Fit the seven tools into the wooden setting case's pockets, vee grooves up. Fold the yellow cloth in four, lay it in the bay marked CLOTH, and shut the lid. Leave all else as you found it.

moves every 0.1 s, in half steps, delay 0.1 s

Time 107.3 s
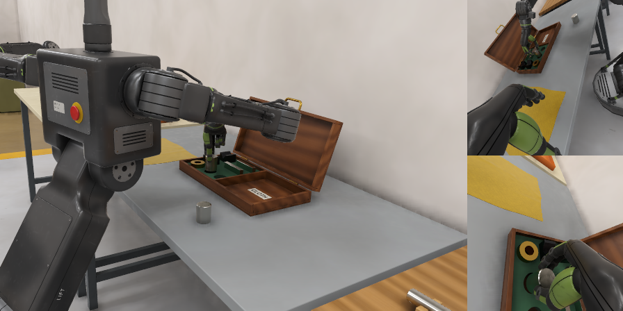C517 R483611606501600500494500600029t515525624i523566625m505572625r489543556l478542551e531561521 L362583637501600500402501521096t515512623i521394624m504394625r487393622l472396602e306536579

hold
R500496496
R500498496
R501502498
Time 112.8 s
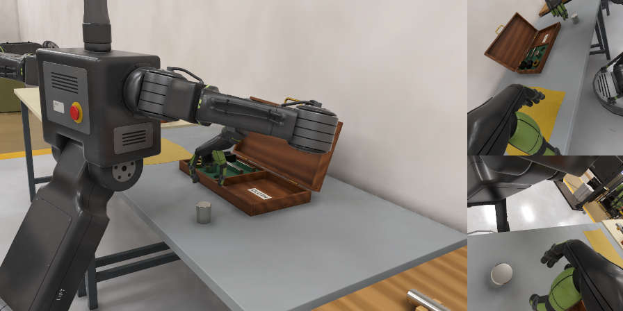C517 R485606535500600500404500529056t515511624i523582625m506583626r490540566l479539560e540552465 L362583637501600500402501521096t515512623i521394624m504394625r487393622l472396602e306536579

R503500470500486500500
hold
R502498496
hold
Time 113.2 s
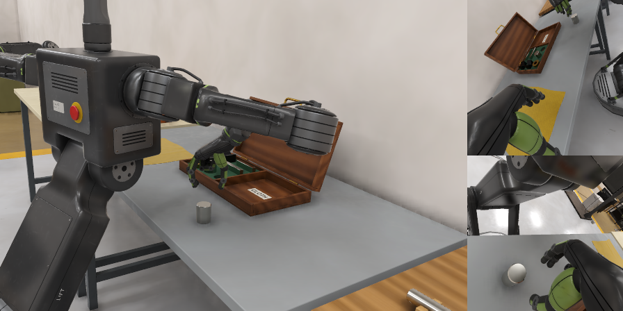C517 R486607530500600500402500520056t515511624i523582625m506583626r490540566l479539560e539551460 L362583637501600500402501521096t515512623i521394624m504394625r487393622l472396602e306536579

hold
hold
hold
R503502499
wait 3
R498506486
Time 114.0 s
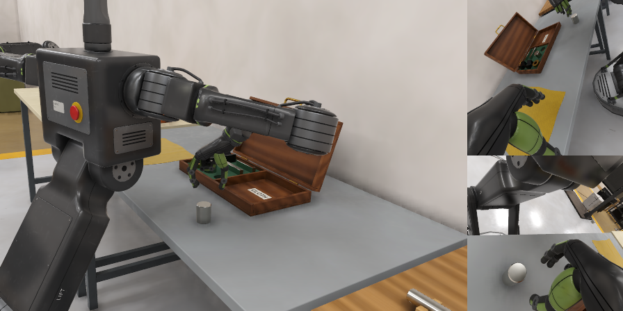C517 R486607530500600500402500521056t515511624i523582625m506583626r490540566l479539560e539551460 L362583637501600500402501521096t515512623i521394624m504394625r487393622l472396602e306536579

R496512471
R494518459
R492522454
R495528466
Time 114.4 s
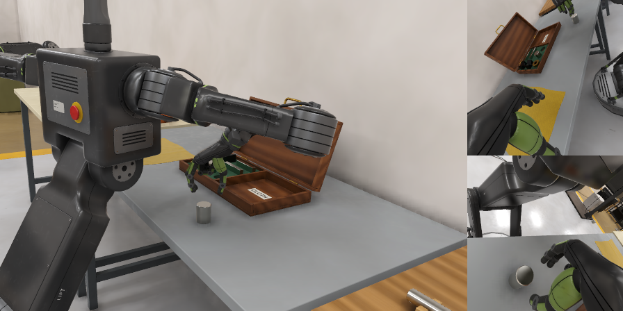C517 R485609525500600500402500521056t515511624i523582625m506583626r490540566l479539560e538551455 L362583637501600500402501521096t515512623i521394624m504394625r487393622l472396602e306536579

R499530484
R501530494
R501528498
R500522500
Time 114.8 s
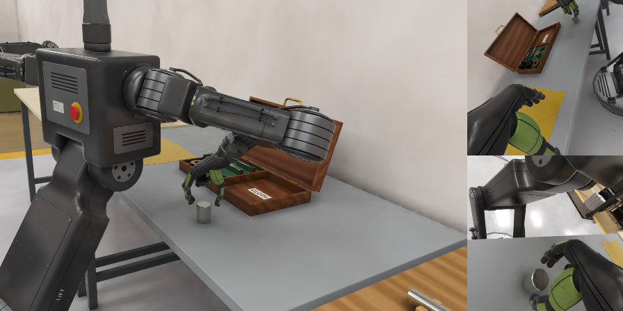C517 R484616520500600500402500521056t515511624i523582625m506583626r490540566l479539560e536552451 L362583637501600500402501521096t515512623i521394624m504394625r487393622l472396602e306536579

R500514500
R501508498
hold
hold
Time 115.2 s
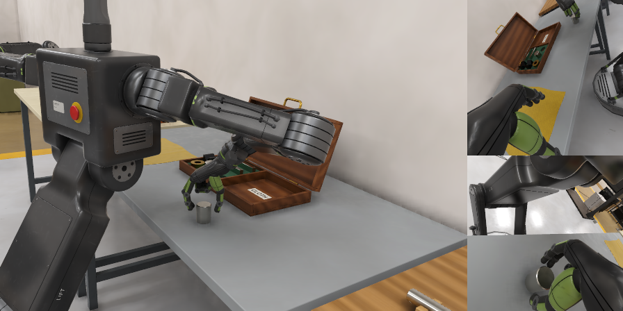C517 R484619520500600500402500521056t515511624i523582625m506583626r490540566l479539560e536553452 L362583637501600500402501521096t515512623i521394624m504394625r487393622l472396602e306536579

Rt500506500i500495500m500495500
hold
Ri500495500m500495500
Rt500504500i500495500m500494500
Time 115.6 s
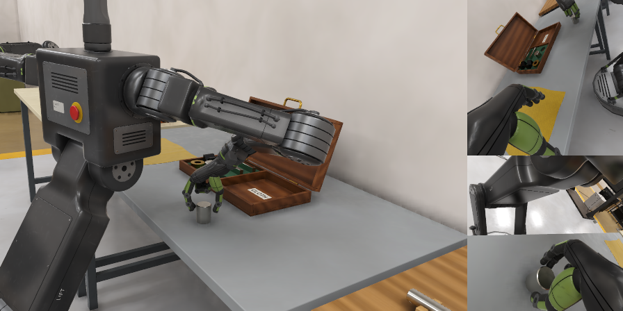C517 R484619520500600500402500521046t515516624i523577625m506578626r490540566l479539560e536553452 L362583637501600500402501521096t515512623i521394624m504394625r487393622l472396602e306536579

Rt500504500i500495500m500494500
Ri500495500m500494500
Rt500504500i500495500m500494500
Rt500504500i500495500m500500499
Ri500495500m500500499
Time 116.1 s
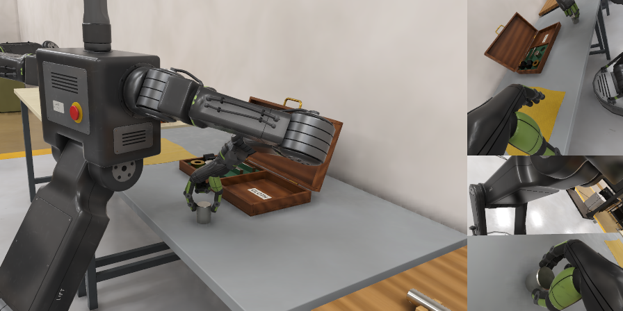C517 R484619520500600500402500521037t515520624i523571626m506573626r490540566l479539560e536553452 L362583637501600500402501521096t515512623i521394624m504394625r487393622l472396602e306536579

Rt500501500i500499500m500497499
Rt501516496i499492497m500489497r500500499l500501499
Rt502529491i498486495m499483494r500500497l501500497
Rt503531490i498485495m499483494
